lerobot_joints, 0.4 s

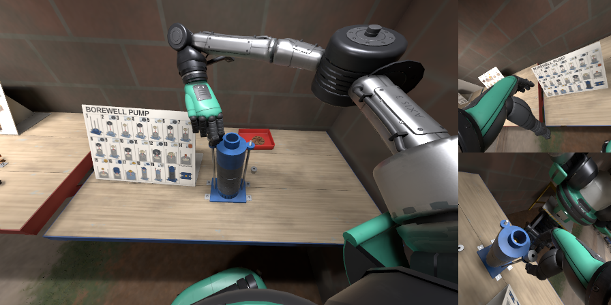R joints 110 24 -101 74 130 -114 -131, 451 -106 1033, 0 1 -100, -100 -10 0, 30, tips 15 24 124, 24 69 125, 6 69 126, -10 40 66, -21 39 59. L joints 91 62 -39 120 79 -109 47, 426 247 1210, 0 0 -100, -100 0 0, 96, tips 15 12 123, 21 -106 124, 4 -106 125, -13 -107 122, -28 -104 102. Torso joints 255. Base. Head -20 40. Camera 129 -29 1308, 64 -26 -72, -34 -94 4
{"right_j1.pos": 109.7, "right_j2.pos": 23.5, "right_j3.pos": -100.8, "right_j4.pos": 73.9, "right_j5.pos": 130.3, "right_j6.pos": -113.9, "right_j7.pos": -131.3, "right_grip.pos": 31, "right_thumb_x.pos": 15.4, "right_thumb_y.pos": 24.0, "right_thumb_z.pos": 124.4, "right_index_x.pos": 23.6, "right_index_y.pos": 68.9, "right_index_z.pos": 125.5, "right_middle_x.pos": 6.0, "right_middle_y.pos": 69.1, "right_middle_z.pos": 125.6, "right_ring_x.pos": -9.8, "right_ring_y.pos": 40.0, "right_ring_z.pos": 66.2, "right_little_x.pos": -21.1, "right_little_y.pos": 39.2, "right_little_z.pos": 59.2, "left_j1.pos": 91.2, "left_j2.pos": 62.1, "left_j3.pos": -38.9, "left_j4.pos": 119.8, "left_j5.pos": 79.1, "left_j6.pos": -109.4, "left_j7.pos": 47.2, "left_grip.pos": 100, "left_thumb_x.pos": 15.1, "left_thumb_y.pos": 12.0, "left_thumb_z.pos": 123.1, "left_index_x.pos": 21.1, "left_index_y.pos": -105.7, "left_index_z.pos": 124.2, "left_middle_x.pos": 4.0, "left_middle_y.pos": -106.2, "left_middle_z.pos": 125.3, "left_ring_x.pos": -12.5, "left_ring_y.pos": -106.9, "left_ring_z.pos": 121.5, "left_little_x.pos": -28.1, "left_little_y.pos": -104.4, "left_little_z.pos": 102.2, "t1.pos": 254.7, "forward.pos": 0.0, "left.pos": 0.0, "turn_left.pos": 0.0, "pan.pos": -20.0, "tilt.pos": 40.1}

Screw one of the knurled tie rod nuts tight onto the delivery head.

{"right_j1.pos": 115.3, "right_j2.pos": 18.9, "right_j3.pos": -109.3, "right_j4.pos": 73.9, "right_j5.pos": 130.1, "right_j6.pos": -115.4, "right_j7.pos": -146.9, "right_grip.pos": 31, "right_thumb_x.pos": 15.3, "right_thumb_y.pos": 24.3, "right_thumb_z.pos": 124.4, "right_index_x.pos": 23.5, "right_index_y.pos": 68.2, "right_index_z.pos": 125.6, "right_middle_x.pos": 6.0, "right_middle_y.pos": 69.1, "right_middle_z.pos": 125.6, "right_ring_x.pos": -9.8, "right_ring_y.pos": 40.0, "right_ring_z.pos": 66.3, "right_little_x.pos": -21.3, "right_little_y.pos": 39.2, "right_little_z.pos": 59.0, "left_j1.pos": 91.2, "left_j2.pos": 62.0, "left_j3.pos": -38.9, "left_j4.pos": 119.7, "left_j5.pos": 79.1, "left_j6.pos": -109.4, "left_j7.pos": 47.2, "left_grip.pos": 100, "left_thumb_x.pos": 15.1, "left_thumb_y.pos": 12.0, "left_thumb_z.pos": 123.1, "left_index_x.pos": 21.1, "left_index_y.pos": -105.7, "left_index_z.pos": 124.2, "left_middle_x.pos": 4.0, "left_middle_y.pos": -106.2, "left_middle_z.pos": 125.3, "left_ring_x.pos": -12.5, "left_ring_y.pos": -106.9, "left_ring_z.pos": 121.5, "left_little_x.pos": -28.1, "left_little_y.pos": -104.4, "left_little_z.pos": 102.2, "t1.pos": 254.6, "forward.pos": 0.0, "left.pos": 0.0, "turn_left.pos": 0.0, "pan.pos": -20.0, "tilt.pos": 40.1}
